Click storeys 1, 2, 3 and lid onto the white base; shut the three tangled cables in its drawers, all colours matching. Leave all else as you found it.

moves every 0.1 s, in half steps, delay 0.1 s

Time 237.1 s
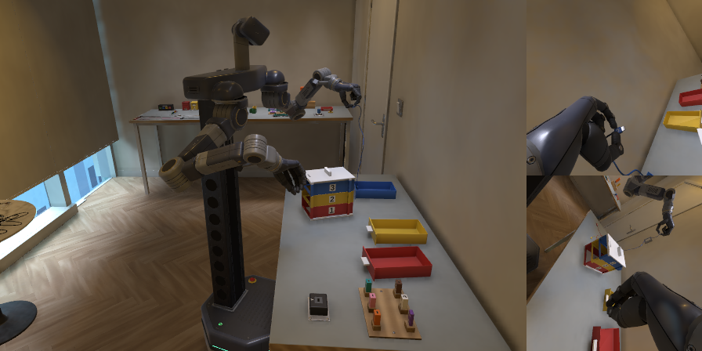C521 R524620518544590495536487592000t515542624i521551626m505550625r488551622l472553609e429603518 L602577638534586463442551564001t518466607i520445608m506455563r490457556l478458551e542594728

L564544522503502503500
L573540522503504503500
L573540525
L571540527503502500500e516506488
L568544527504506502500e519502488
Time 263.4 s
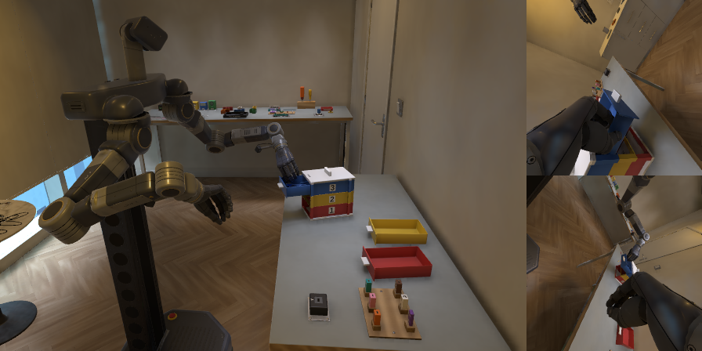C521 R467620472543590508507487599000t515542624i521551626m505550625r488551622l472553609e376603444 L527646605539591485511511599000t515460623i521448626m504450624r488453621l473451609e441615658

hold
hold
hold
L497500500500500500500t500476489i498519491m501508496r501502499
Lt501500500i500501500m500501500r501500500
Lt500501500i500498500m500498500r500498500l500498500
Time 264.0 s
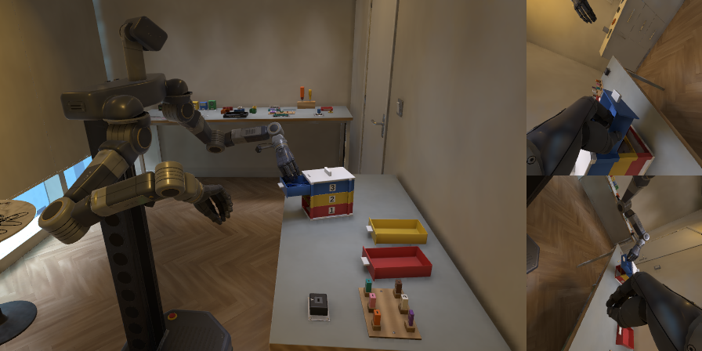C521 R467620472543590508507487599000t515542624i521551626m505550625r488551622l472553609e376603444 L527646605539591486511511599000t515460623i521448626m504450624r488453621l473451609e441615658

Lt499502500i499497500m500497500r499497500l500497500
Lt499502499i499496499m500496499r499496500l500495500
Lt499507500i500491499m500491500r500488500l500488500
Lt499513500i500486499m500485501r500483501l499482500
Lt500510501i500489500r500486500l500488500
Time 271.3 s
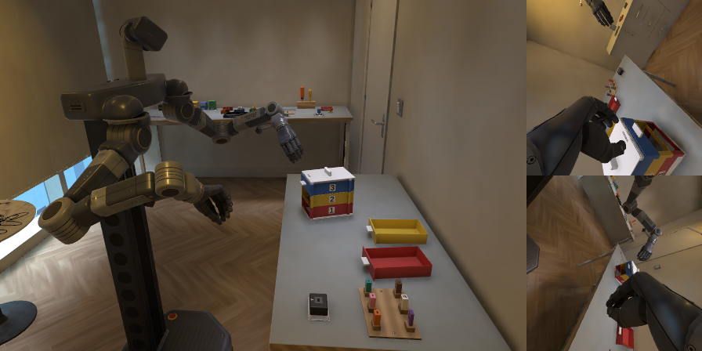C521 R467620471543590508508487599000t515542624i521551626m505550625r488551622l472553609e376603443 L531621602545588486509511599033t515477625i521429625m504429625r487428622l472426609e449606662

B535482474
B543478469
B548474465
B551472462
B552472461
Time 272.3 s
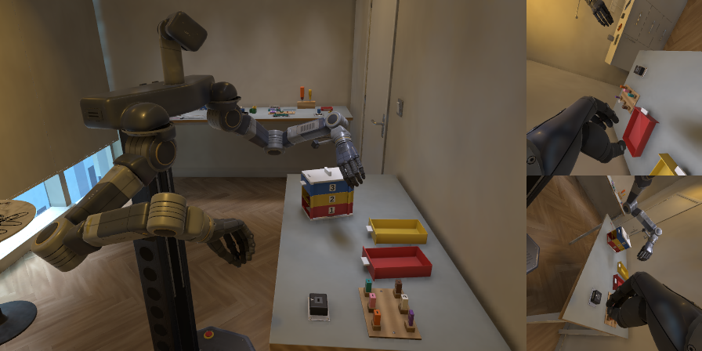C521 R485620419544590498532487594000t515542624i521551626m505550625r488551622l472553609e389603415 L579621530540588476533511594033t515477625i521429625m504429625r487428622l472426609e513605609

B517491487
B507496494
hold
hold
hold
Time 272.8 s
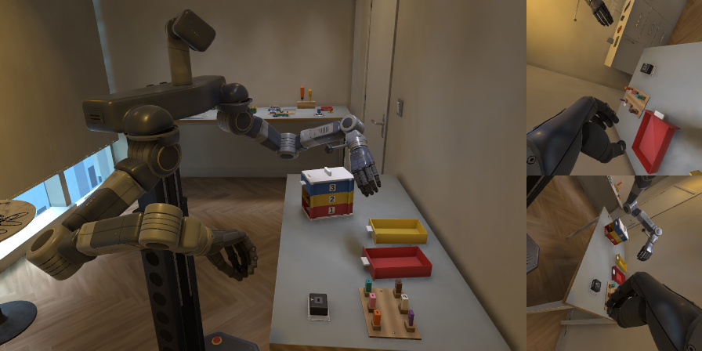C521 R486620409544590496536487592000t515542624i521551626m505550625r488551622l472553609e390603410 L585621516539588474537511592033t515477625i521429625m504429625r487428622l472426609e522606598

hold
hold
hold
hold
hold
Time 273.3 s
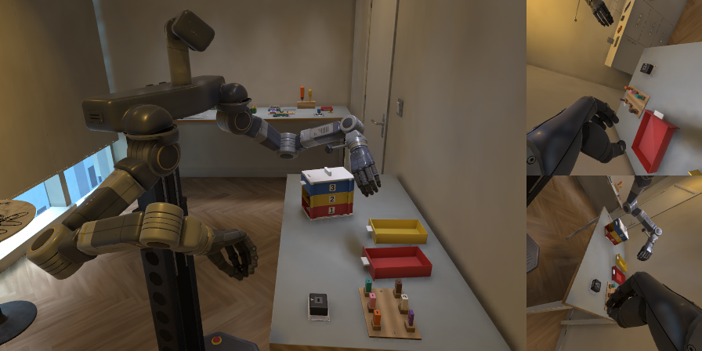C521 R486620409543590496536487592000t515542624i521551626m505550625r488551622l472553609e391603409 L585621516539588474537511592033t515477625i521429625m504429625r487428622l472426609e523605598

hold
L504520496
L512544489500498503500
L518566484500496503500
L523582481500494503500
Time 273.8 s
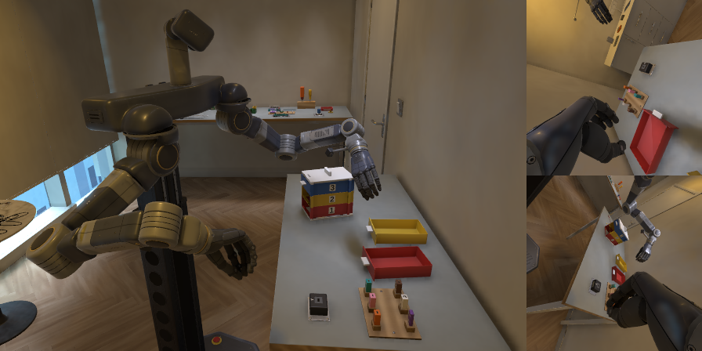C521 R486620409544590495536487592000t515542624i521551626m505550625r488551622l472553609e391603409 L586626515539588474536512592033t515477625i521429625m504429625r487428622l472426609e523607596

L523592481500494503500e500524473
L522594480500494503500e501520472
L516588485e498522472
L510578490500498500500
L506560495500498500500
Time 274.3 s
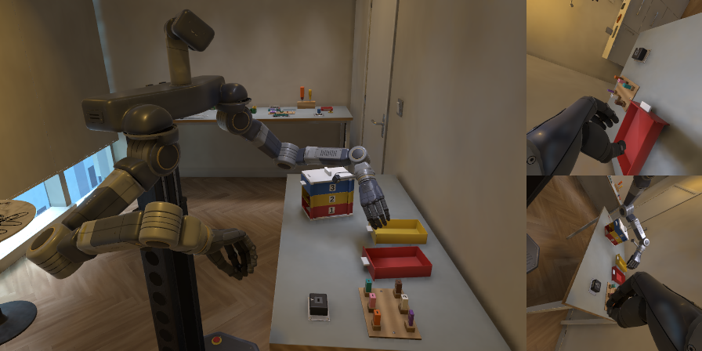C521 R486620409544590495536487592000t515542624i521551626m505550625r488551622l472553609e391603409 L593651510537590476531513594033t515477625i521429625m504429625r487428622l472426609e522614589

L501538499
L499518501
hold
hold
L499498501
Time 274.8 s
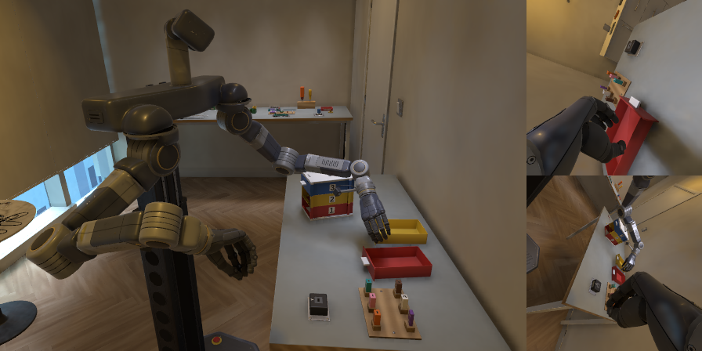C521 R486620409544590495536487592000t515542624i521551626m505550625r488551622l472553609e391603409 L593661509537590476531513594033t515477625i521429625m504429625r487428622l472426609e521617585

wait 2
L499518501t500494500i500505500m500505500r500505500l500505500
L500540500
L500550500i500505500r500505500l500505500
L497550500t500495500i500505500m500505500r500505500l500506500
L499546501t500496500i500505500m500505500r500505500l500506500
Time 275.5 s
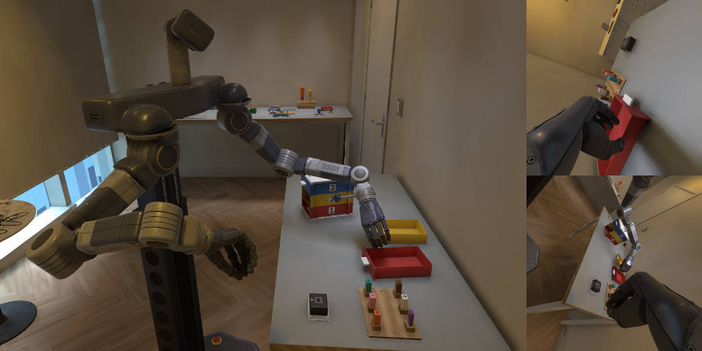C521 R486620409544590495536487592000t515542624i521551626m505550625r488551622l472553609e391603409 L594668509537590476531513594023t515472625i521434625m504433625r487433622l472431610e520619583

L499536501t500496500i500505500m500505500r500505500l500506500e503502492
L499520501t500495500i500505500m500505500r500505500l500506500
Lt500495500i500505500m500505500r500505500l500506500
Lt500495500i500505500m500505500r500505500l500506500
Lt499495500i500506500m500505500r500505500l500506500
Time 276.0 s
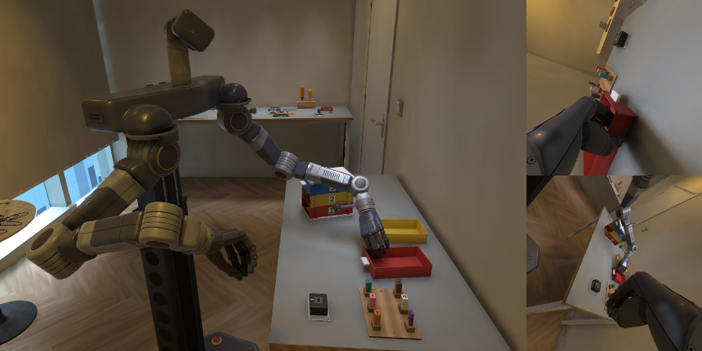C521 R486620409544590495536487592000t515542624i521551626m505550625r488551622l472553609e391603409 L594676509537590476531513594009t516465625i521441626m504441625r487441622l472440610e520620581

Lt499495500i500506500m500505500r500505500l500505500
Li500503500m500505500r500505500
Lt501489496i500507497m500502499r500506500l500504499
Lt504469485i499517492m501506496
Lt508454469i498527485m501511493
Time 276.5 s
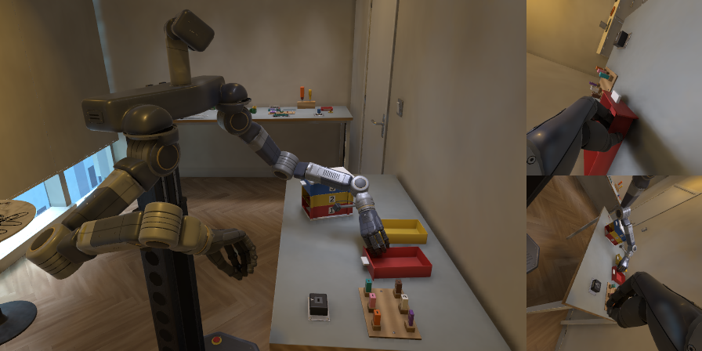C521 R486620409544590495536487592000t515542624i521551626m505550625r488551622l472553609e391603409 L594676509537590476531513594001t515462625i521445626m504448625r487448622l472447610e520620581

Lt508453465i497530482m501513492r502508496
Lt507453466i496531482m501514492r502510495
Lt507455467r502510495
Li498533481r501507496
hold
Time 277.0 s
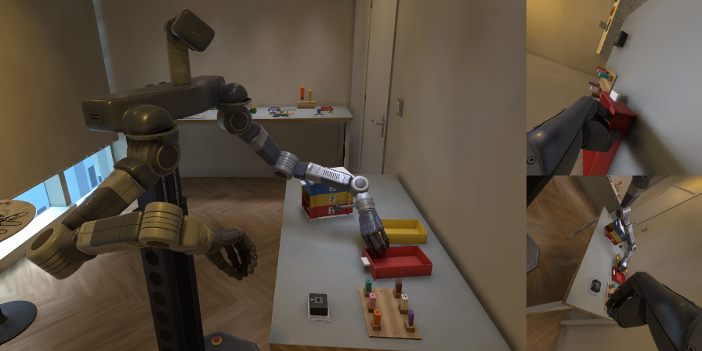C521 R486620409544590495536487592000t515542624i521551626m505550625r488551622l472553609e391603409 L594676509537590476531513594000t516457623i521445626m501449624r488452621l472449609e520620581

L499496501
hold
hold
hold
L497476500
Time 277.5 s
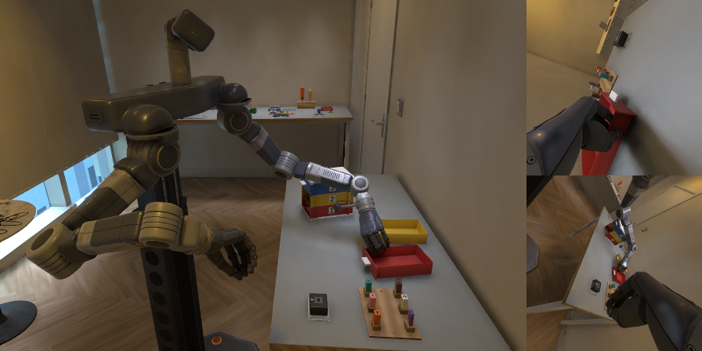C521 R486620409544590495536487592000t515542624i521551626m505550625r488551622l472553609e391603409 L594676509537590476531513594000t516457623i521445626m502449624r487453621l472449609e520620581

L499454499500502500500
L500446494500508500500t506455468i498534480r502505498
L502444490500514500500
L503440483501524501500
L504438477503532500500
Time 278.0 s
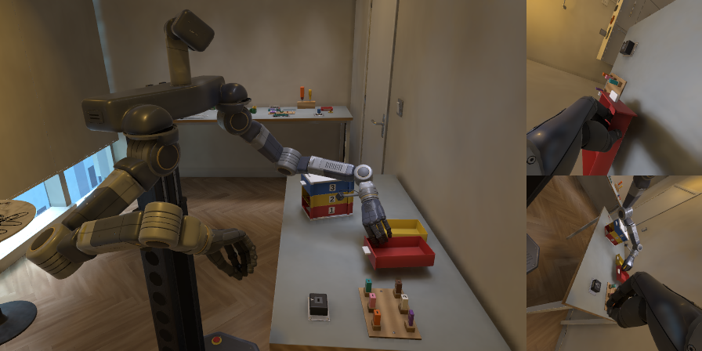C521 R486620409544590495536487592000t515542624i521551626m505550625r488551622l472553609e391603409 L594663507535590474538512592000t516457623i521445626m502449624r488452621l472449609e523617582

L504438472503534500500
L504442475503532500500e552446471
L502456482501526499500
L502472490500516500500
L499486496500508500500t505456468
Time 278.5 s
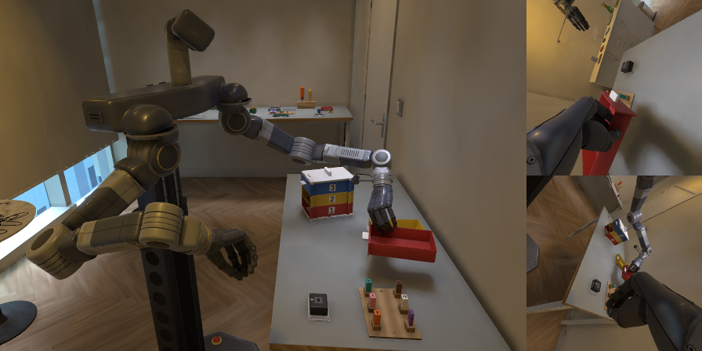C521 R486620409544590495536487592000t515542624i521551626m505550625r488551622l472553609e391603409 L595649500526591467562510578000t516457623i521445626m502449624r488452621l472449609e536604576

hold
L499498501
hold
hold
B500504501
B499511502
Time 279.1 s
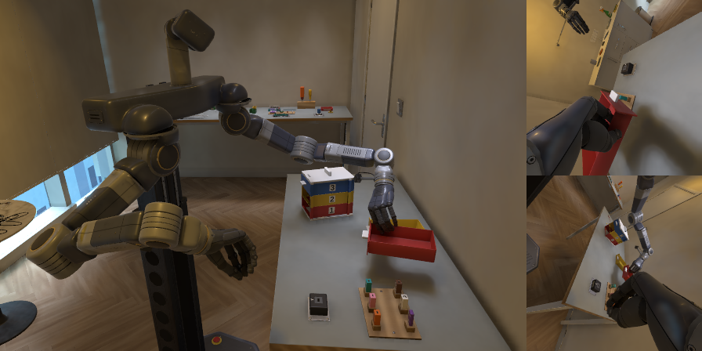C521 R486620409544590496536487592000t515542624i521551626m505550625r488551622l472553609e391603409 L596648500526591467564510576000t516457623i521445626m502449624r488452621l472449609e537603574

B499519504
B498527506
Lt504456468i498535479m504513492r500506497 B498535508
B497541509
L498498504 B497547511
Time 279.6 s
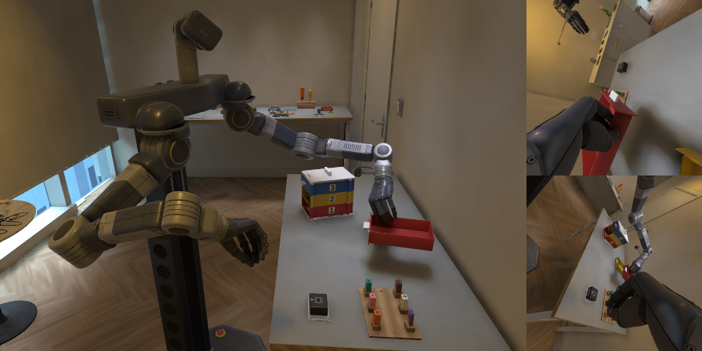C521 R493620424544590497534487593000t515542624i521551626m505550625r488551622l472553609e397603420 L601648517526591468562510578000t516457623i521445626m502449624r487452621l472449609e540603588

Lt504456469m504514492r501504498 B496552512
Lr501502499 B496556513
B496560513
Lm503513492r502504498 B495564514
Lr502506497 B495566515
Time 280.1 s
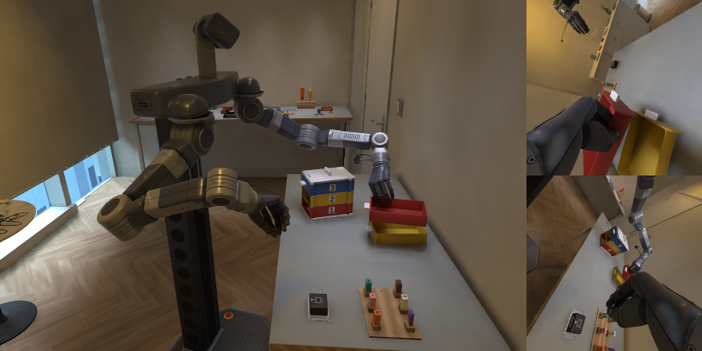C521 R506620452544590499530487595000t515542624i521551626m505550625r488551622l472553609e411603446 L609648550528591469559510580000t516457623i521445626m502449624r487452622l472449609e547603621

B495567516
Lr501507496 B495568515
B495568515
B495566515
B495563514
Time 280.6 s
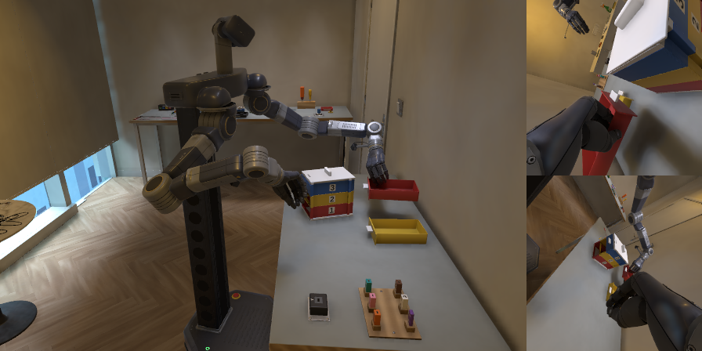C521 R524620497544590501524487596000t515542624i521551626m505550625r488551622l472553609e427603481 L620648601530591471553510584000t516457623i521445626m503449624r487452621l472449609e552603663

B496560513
B496556513
B496552512
Lt503456469i498535478 B497546510
B497540509
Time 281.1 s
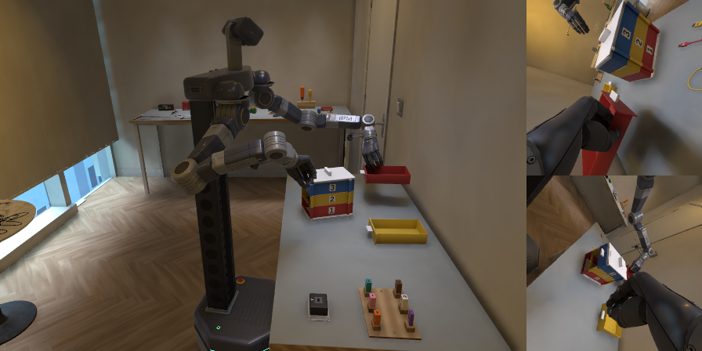C521 R535620532544590503519487597000t515542624i521551626m505550625r488551622l472553609e440603512 L626648640531591472549510587000t516457623i521445626m503449624r487452621l472449609e555603700

B498533508
B498526506
B499518504
B499511502
hold
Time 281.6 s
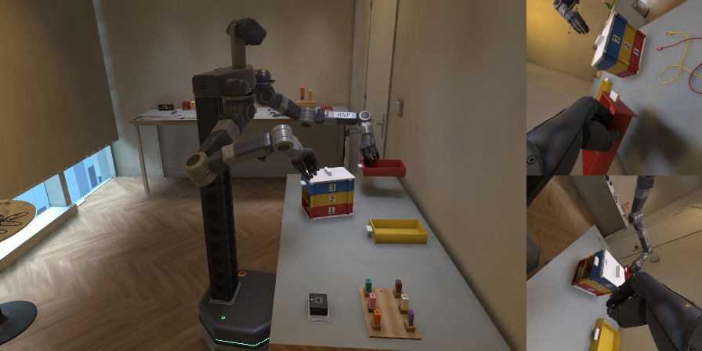C521 R539620549543590504516488598000t515542624i521551626m505550625r488551622l472553609e446603528 L628648659532591473547510588000t516457623i521445626m503449624r487452621l472449609e556603719

hold
Lt502457470
hold
hold
hold
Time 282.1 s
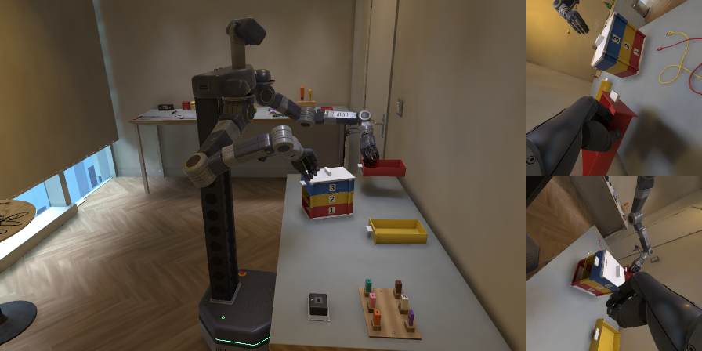C521 R539620548544590504517487598000t515542624i521551626m505550625r488551622l472553609e446603529 L628648659532591473547510588000t515457623i521445626m503449624r487452621l472449609e556603720

hold
hold
hold
L483516505
L466534513497498500500
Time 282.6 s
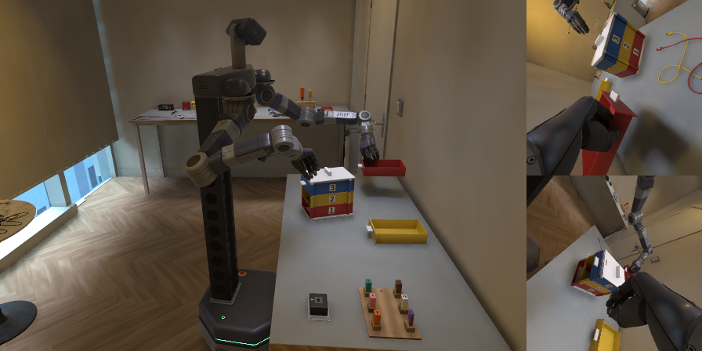C521 R539620548544590504516487598000t515542624i521551626m505550625r488551622l472553609e446603529 L628649659532591473547510588000t515457623i521445626m503449624r487452621l472449609e556603720

L454552518497496500500
L450564519497496500500
L461564514
L478556509e482520498
L490548504499500501500i498536478e495510494
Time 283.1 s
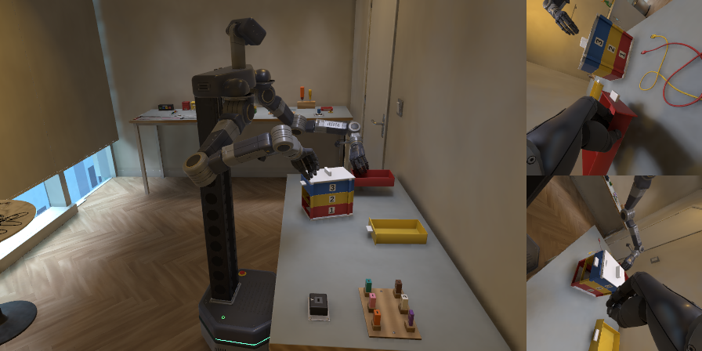C521 R539620549544590504516487598000t515542624i521551626m505550625r488551622l472553609e446603529 L617664663532590472545512589000t515457623i521445626m503449624r487452621l472449609e545614724

L496536501
L497520500
hold
L499498501
hold
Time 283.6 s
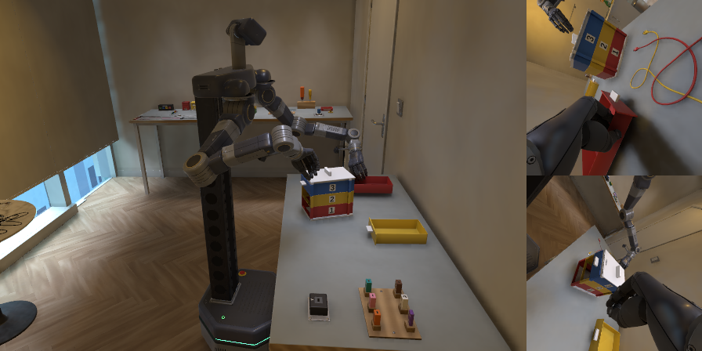C521 R539620548543590504516487598000t515542624i521551626m505550625r488551622l472553609e446603529 L617672663532590471545512589000t515457623i521445626m503449624r487452621l472449609e544616723

hold
Lt501457471i498536477m502513493
L499500501
L499510501m501512494
L497520500m498508496
L497520500
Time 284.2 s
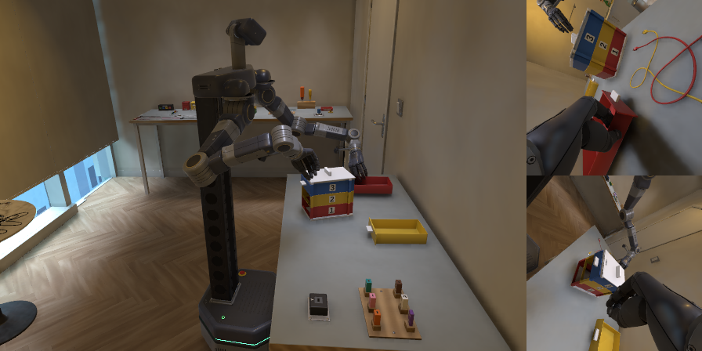C521 R539620548544590504516487598000t515542624i521551626m505550625r488551622l472553609e446603529 L617673663532590471545512589000t515458623i521445626m507448625r487452621l472449609e544616722

L499514501m500511493
L499508501
Lm501513492
Lm503515491
Lm502513493
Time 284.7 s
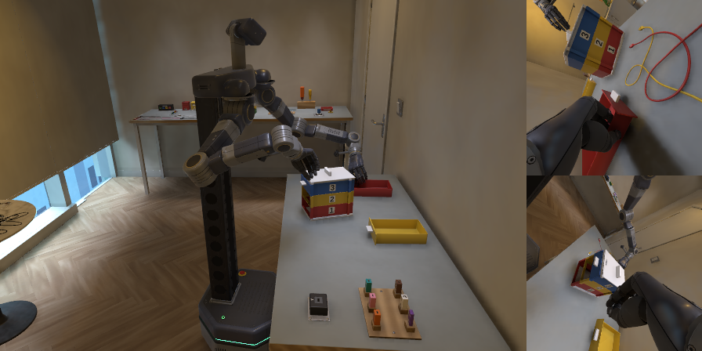C521 R539620548544590504516487598000t515542624i521551626m505550625r488551622l472553609e446603529 L617676663532590471545512589000t515458623i520445626m503448624r487452621l472449609e544617721

Lt500466481i498528485m498508496r501505498
Lt499487495i499510496m499503499r500502499
Lt500501500i500499500m500499500r500499500l500499500
Lt500502500i500498500m501498500r500498500l500497500
Lt500502499i500497499m501497499r500496500l500496500
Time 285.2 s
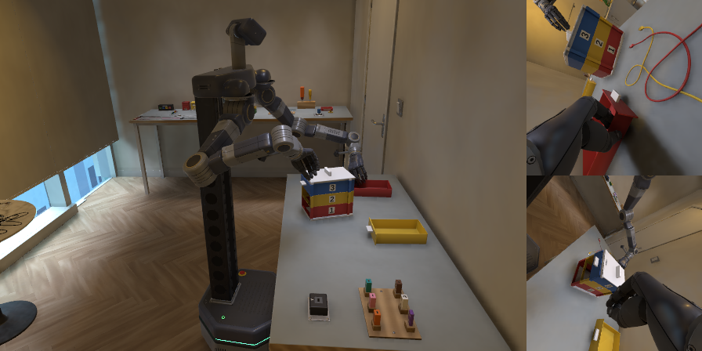C521 R539620548544590504516487598000t515542624i521551626m505550625r488551622l472553609e446603529 L617676663532590471545512589000t515459624i520445626m506448625r486451622l472449609e544617721

Lt499503499i500496499m501496499r500496500l500495500
L496496501t499513499i500488499m500488500r500485500l500486500
L496480501t500517500i500485500m500487500r500482500l500482500
L499462501t500514501i500490500m498488501r501485500
L499448501t500507501r501491500l500492500
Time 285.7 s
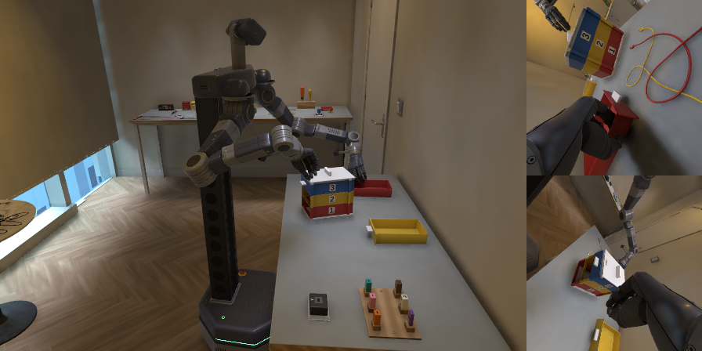C521 R539620548544590504516487598000t515542624i521551626m505550625r488551622l472553609e446603529 L616674663532590471545512589021t515471623i521433625m507436625r486437622l472435609e544617721

L499442501e501484518
L499450501m499499500e502484517
L499464501e504488510
L497480500
L499492501
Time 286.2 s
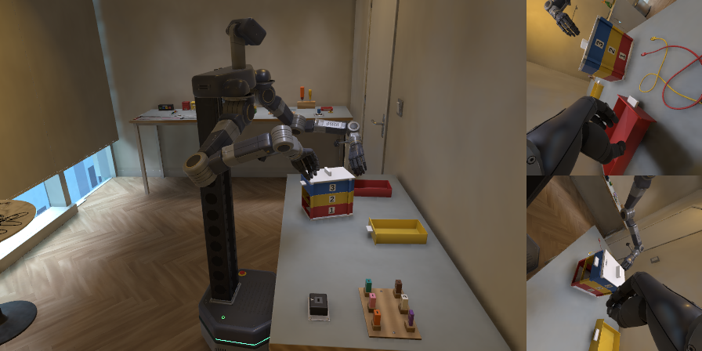C521 R539620548544590504516487598000t515542624i521551626m505550625r488551622l472553609e446603529 L616662663532590471545512589034t515478624i521429625m505429625r487428622l472427609e544614726

hold
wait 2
Lt500503501i500495502m500504498r500501499
Lt500514502i498484502m500517487r501513493l501505499
Lt500525501i496473500m501526468r502529475l505522490
Lt500529498i495472497m502522458r502530455l507532472
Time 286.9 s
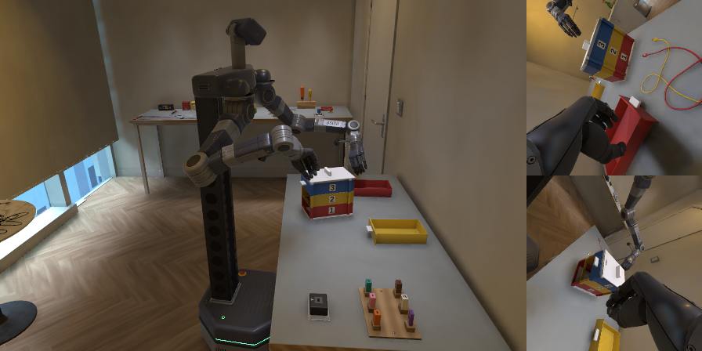C521 R539620548544590504516487598000t515542624i521551626m505550625r488551622l472553609e446603529 L617661663532590471545512589038t515482625i520423627m504435622r488432620l472428609e544613726

Lt500522497m502511468r502517458l505528459
Lm501502483r501504474l502512463
Lm500501494l501502481
Lm500499495
L496498501t500496501i499504501r500499495l500499496
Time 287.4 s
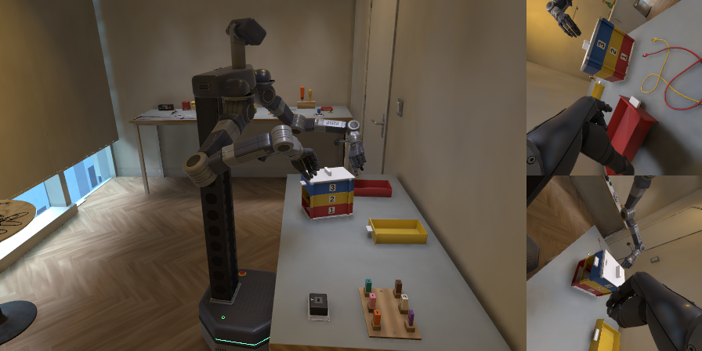C521 R539620548544590504516487598000t515542624i521551626m505550625r488551622l472553609e446603529 L617661663532590471545512589071t515512623i515395624m506457578r490460571l479462565e544613726

L480498508504504502500t500488501i499511501
L460498518508510503500t501484500i500511501
L438498530511516506500t500487497i500513496
L422496537514518509500t500489492i500512489
L412496541515520510500t501488484i501514483e468498533
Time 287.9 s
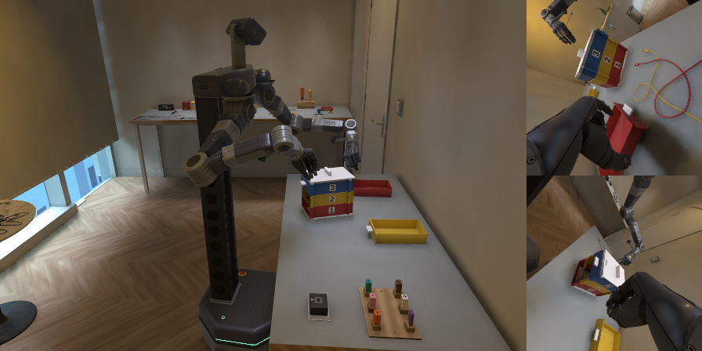C521 R539620548544590504516487598000t515542624i521551626m505550625r488551622l472553609e446603529 L610661666529592474549509587052t515499624i515406625m506456574r490460566l479461559e540614729

L411496542517522512500t501490486i502510487e469494534
L409498543517524512500t501489490i502510493e468496530
L408498542517524512500t500494498i500499500e465498527
L408498542517524512500t500491497i501509497m500500498r500500499l500500499e465498524
L408498542518524513500t500498499i500504499m500501500r500500501l501500500e465496524
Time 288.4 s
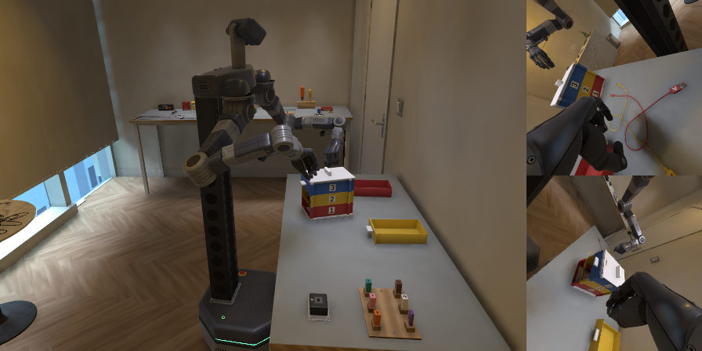C521 R539620548544590504516487598000t515542624i521551626m505550625r488551622l472553609e446603529 L584660679514598484567502574024t517481607i517426608m506456574r490460566l479461559e530614738

L408498542518522513500t500498499i500505499m500500501r500500501l500500501e471482533
L412504541517522512500i500501501m500500501r500500501e473472539
L428522534512518510500t500499500e475484523
L448540524510514507500t500495499i501506498m500500499r500500499l500500499e480500508
L473542512t502485495i503515493m500500497r500500497l501500497
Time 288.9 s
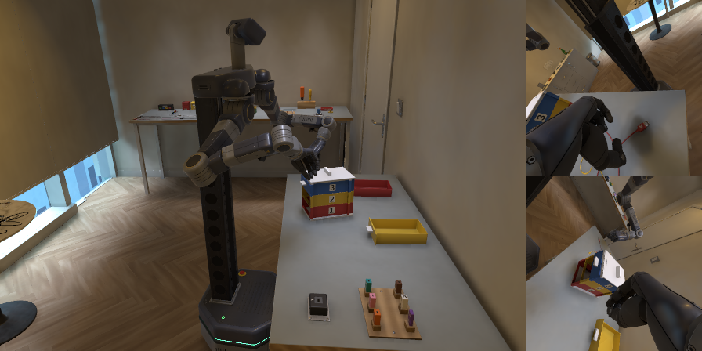C521 R539620548544590504516487598000t515542624i521551626m505550625r488551622l472553609e446603529 L560662690503600497581499559018t516477606i517431608m506457575r490460567l478461560e520611746

L490532504t501500500i500499500m499500500r500500499l501500500
L496518501501500501500m500500501r500500501
hold
L499500501
L499500501
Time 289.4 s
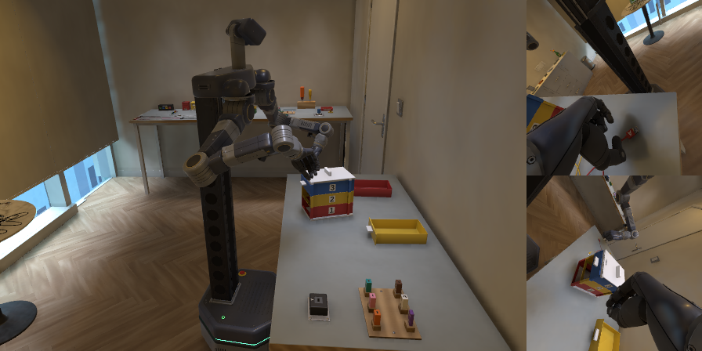C521 R539620548544590504516487598000t515542624i521551626m505550625r488551622l472553609e446603529 L556669692500600500582499557015t517475606i517432607m506457574r490460566l479461560e518612745

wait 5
L497500500
hold
hold
L499518501500496500500
L497536503500492500500
L494540503499492501500
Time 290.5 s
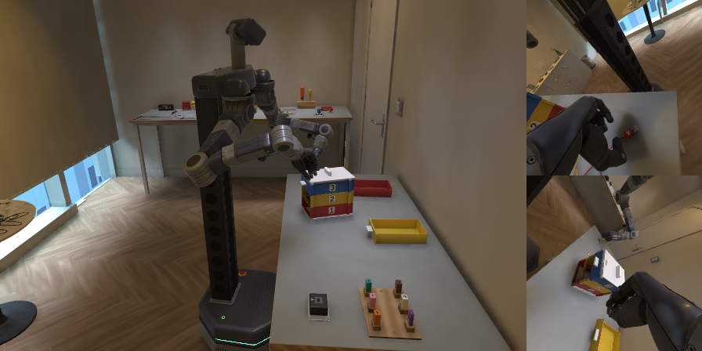C521 R539620548544590504516487598000t515542624i521551626m505550625r488551622l472553609e446603529 L556672692501600500581499558017t518476606i517431607m506457574r490460566l479461560e518613745

L496538504499492501500
L497534503
L496526504
L497520503
L499514501
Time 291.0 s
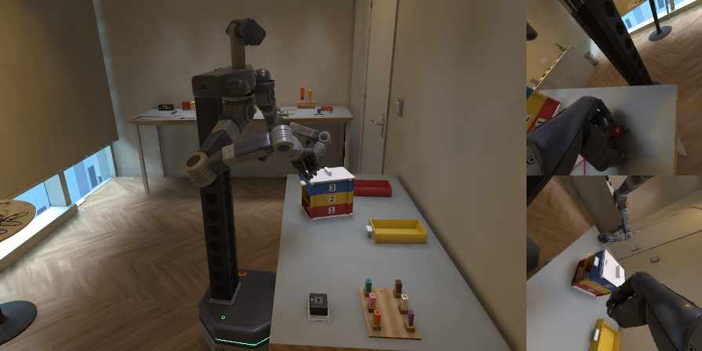C521 R539620548544590504516487598000t515542624i521551626m505550625r488551622l472553609e446603529 L555682692500600500579501562017t518476606i517431607m506457574r490460566l479461560e515616743

L497508500
hold
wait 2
Lt500495500i500505500
hold
hold
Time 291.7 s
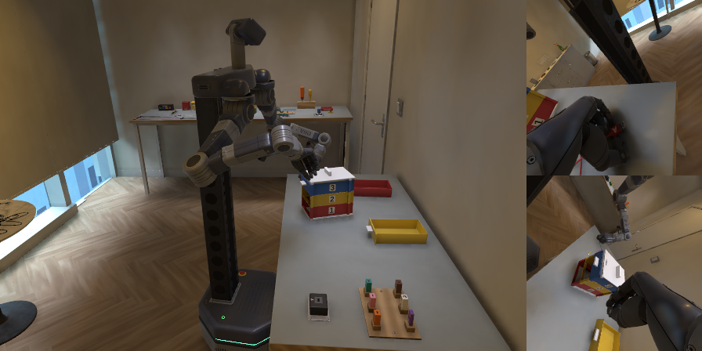C521 R539620548544590504516487598000t515542624i521551626m505550625r488551622l472553609e446603529 L555683692500600500579500562016t518475606i517432607m506457574r490460566l479461560e515617742

Li501505500
Lt500499500
Lt500498500i501505500
Lt500497500i500505500
Lt500496500i500505500
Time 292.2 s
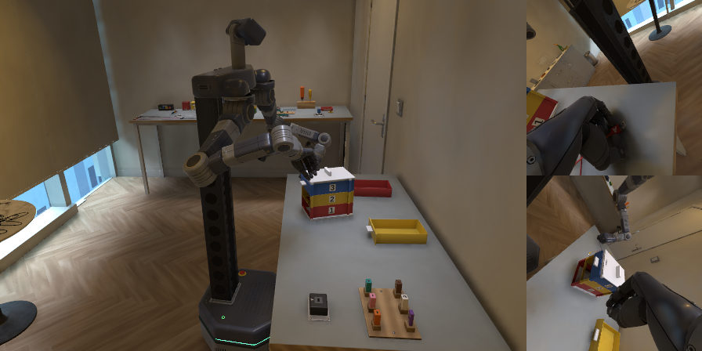C521 R539620548544590504516487598000t515542624i521551626m505550625r488551622l472553609e446603529 L555683692500600500579500562007t518470606i518439608m506457574r490460566l479461560e515617742

Lt500496500i499500500
Lt500499499i500502499r500500499
Lt501496498i501505497m500500497r500500497l500500498
Lt501494497i502508496
Lm500500497r500500497l501500497
Lt500493497i501509496m500500497r500500497
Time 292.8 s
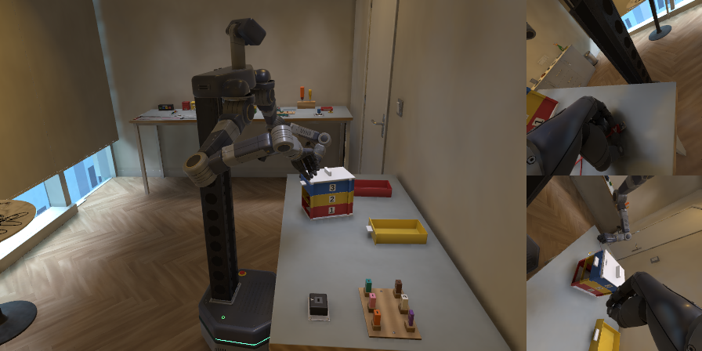C521 R539620548544590504516487598000t515542624i521551626m505550625r488551622l472553609e446603529 L555683692500600500579500562004t518467606i519441608m506456572r490460564l479461558e515617742

L499500501m500500497r500500497l501500498
Lm500500497r500500497l500500498
hold
L500494500i502509495m500500497r500500497l500500498
L500480500
